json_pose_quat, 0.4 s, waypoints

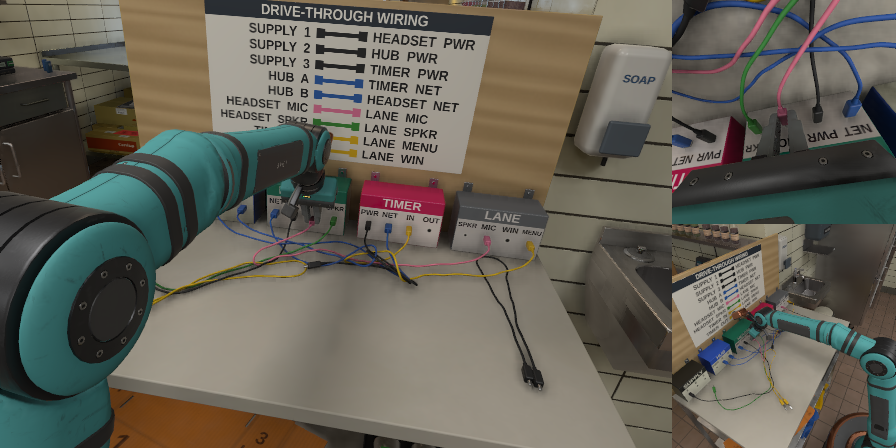R 838 -305 57, 46 -14 -88, 27 96 -1, 12. Base. Camera -28 -227 490, 88 -14 -46, -12 -99 6
{"arm": {"position": [0.838, -0.305, 0.057], "rotation": [0.246, 0.131, 0.960, -0.037], "gripper": 0.012}, "base": [0.000, 0.000, 0.000]}

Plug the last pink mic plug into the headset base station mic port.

{"arm": {"position": [0.849, -0.308, 0.057], "rotation": [0.250, 0.132, 0.959, -0.035], "gripper": 0.000}}
